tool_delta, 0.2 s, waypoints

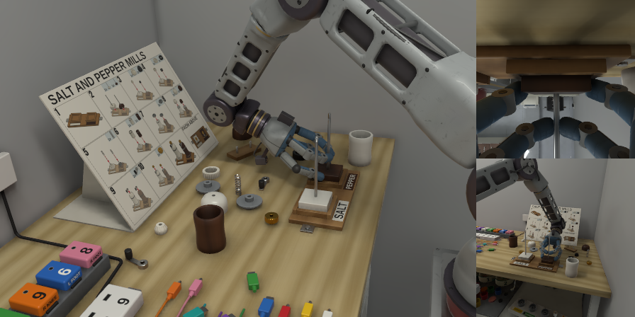R 160 476 935, 83 46 -31, 34 1 94, 49, tips 18 -32 146, 18 34 147, -18 9 141, -18 -8 141. Base. Camera 1376, -2 44 90, 100 6 0

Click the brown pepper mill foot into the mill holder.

R498500499500500500486t500507499i500490499m500498499r500502499
